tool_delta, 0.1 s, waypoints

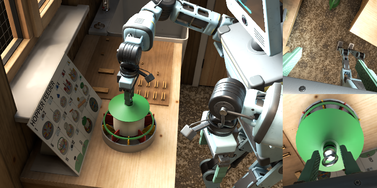R -16 882 958, 0 100 -1, -26 -1 -97, 41. L 201 685 522, 0 100 0, -15 0 99, 110. Base. Camera 1082, 2 67 74, 100 -4 0

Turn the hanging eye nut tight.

R499500499500500444500 L500500501 B500500500
